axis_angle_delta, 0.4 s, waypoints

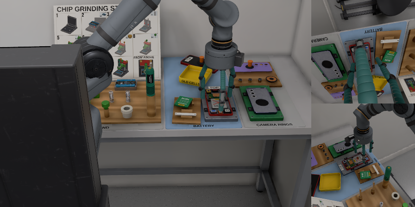R 349 -461 862, 0 -1 -100, -55 83 -1, 91. Base. Camera -729 -266 1568, 83 1 -55, 0 -100 -2

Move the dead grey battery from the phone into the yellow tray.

position: 0.1 -0.9 -1.4; rotation: -0.01 0.02 -1.00 3.4
base: 0.0 0.0 0.0
